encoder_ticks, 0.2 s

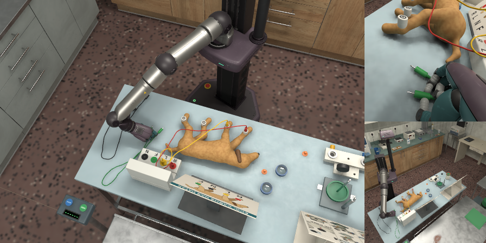R joints 5 86 -17 33 -137 -97 65, 604 -19 -5, -34 -7 -94, -20 98 0, 2, tips 18 34 106, 19 57 107, 7 44 72, -10 40 65, -21 39 58. Torso joints 705. Camera 1026 688 1547, -32 -35 -88, -64 77 -7
2106,3024,1857,2421,494,948,2791,2,18,34,106,19,57,107,7,44,72,-10,40,65,-21,39,58,705

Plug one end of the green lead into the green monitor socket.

2105,3011,1857,2432,492,946,2791,0,18,38,104,19,53,105,7,44,69,-10,40,62,-20,39,56,705
